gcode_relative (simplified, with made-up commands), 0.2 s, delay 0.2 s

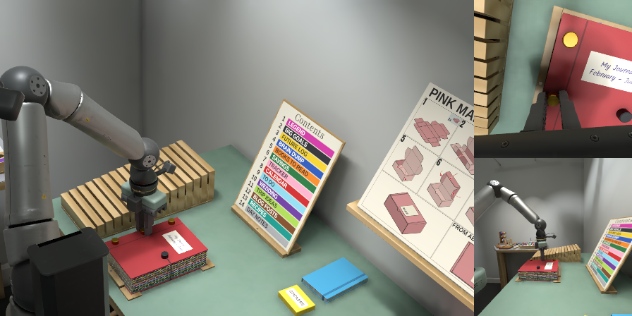R 285 -357 70, 0 -1 -100, -94 -34 0, 17. Camera -1069 356 1282, 68 -49 -54, -56 -83 6

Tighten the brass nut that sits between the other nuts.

G91 G1 X-0.1 Y-0.1 Z0.4 A0.2 B-0.1 C-0.2 S31.8
